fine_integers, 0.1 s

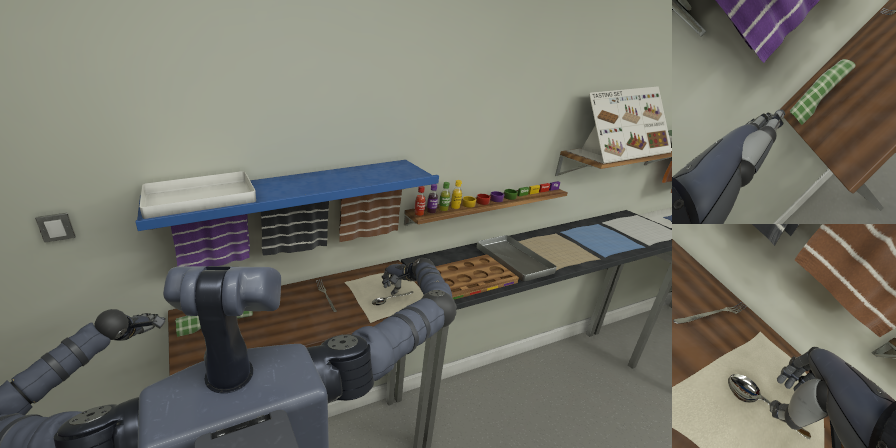R 602 -635 907, 24 3 -97, 96 13 24, 26, tips 16 27 125, 21 67 126, 5 67 125, -13 68 121, -27 70 109. L 556 193 963, 8 -2 -100, -97 23 -9, 30, tips 56 -104 74, 27 -143 97, 4 -153 102, -18 -145 97, -40 -123 85. Base. Camera -493 20 1816, 83 -33 -45, -38 -93 -1
60204,-63546,90659,19534,22379,2766,2584,1554,2657,12471,2113,6738,12570,453,6744,12494,-1259,6769,12142,-2745,6979,10946,55641,19294,96337,-19179,24176,-1028,2956,5584,-10364,7436,2732,-14345,9678,399,-15294,10195,-1753,-14454,9715,-3995,-12291,8521,0,0,0

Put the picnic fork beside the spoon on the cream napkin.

60055,-63076,90978,19617,22376,2710,2583,1543,2672,12470,2109,6732,12572,456,6751,12491,-1257,6775,12139,-2740,6997,10948,55635,19316,96320,-19183,24178,-1029,2963,5589,-10357,7444,2728,-14277,9757,399,-15292,10200,-1745,-14463,9753,-4019,-12229,8548,1,0,-2
